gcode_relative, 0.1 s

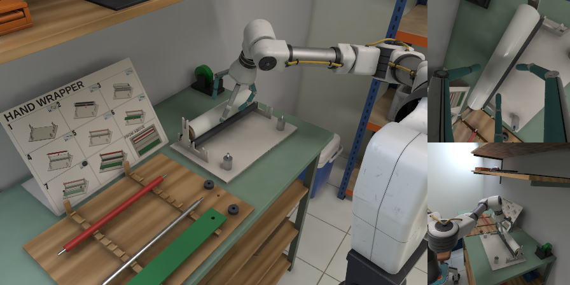R 648 -226 951, 37 4 -93, -93 -8 -37, 94, tips 0 -54 199, 46 26 200, -46 26 200. Base. Camera -79 510 1616, 57 -54 -62, -68 -73 1

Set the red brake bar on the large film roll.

G91 G1 X-7.0 Y21.1 Z2.2 A0.0 B-0.9 C0.0 S95.3
